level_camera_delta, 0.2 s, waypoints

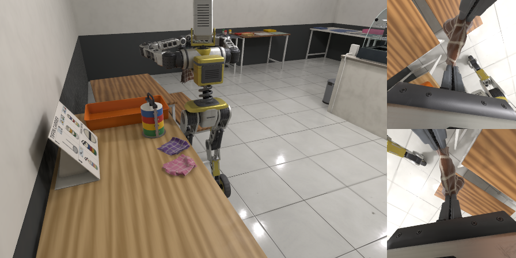R -44 508 2079, -4 100 -8, -93 -1 36, 2. L -86 508 1976, 3 100 7, 93 0 -37, 3. Base. Camera 760, 0 48 88, 100 0 0

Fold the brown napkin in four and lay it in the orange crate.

R500500500500500500501 L500500500500500500497 B500500500
